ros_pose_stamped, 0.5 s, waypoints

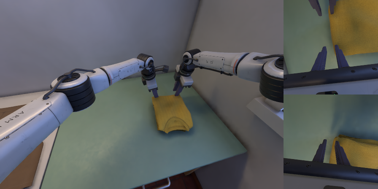R 667 -187 877, 17 3 -98, -97 -16 -17, 29. L 646 -56 877, 21 -27 -94, -97 -17 -17, 29. Base. Head 3 45. Camera 151 4 1360, 70 4 -71, 5 -100 0
right_pose: {position: {x: 0.6671, y: -0.1867, z: 0.8773}, orientation: {x: -0.760, y: 0.644, z: -0.057, w: 0.065}}
right_gripper: {position: 0.0289}
left_pose: {position: {x: 0.6459, y: -0.0564, z: 0.8774}, orientation: {x: 0.744, y: -0.645, z: 0.170, w: 0.035}}
left_gripper: {position: 0.0287}
base: {forward: 0.0000, left: 0.0000, turn_left: 0.000}
head: {pan: 0.053, tilt: 0.787}

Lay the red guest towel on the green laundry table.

right_pose: {position: {x: 0.6703, y: -0.1865, z: 0.9033}, orientation: {x: -0.760, y: 0.642, z: -0.067, w: 0.076}}
left_pose: {position: {x: 0.6488, y: -0.0555, z: 0.9032}, orientation: {x: 0.741, y: -0.645, z: 0.183, w: 0.023}}
head: {pan: 0.053, tilt: 0.788}
